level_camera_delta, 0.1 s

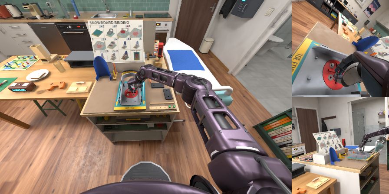R -87 485 461, 1 100 0, -92 1 39, 4, tips 13 29 104, 20 47 105, 6 45 106, -8 34 52, -18 33 47. Base. Head 0 50. Camera 572, 0 77 64, 100 0 0

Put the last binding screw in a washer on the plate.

R500508500500500500496t499504499i499497499m500499499r499501499l500500500 B500500500
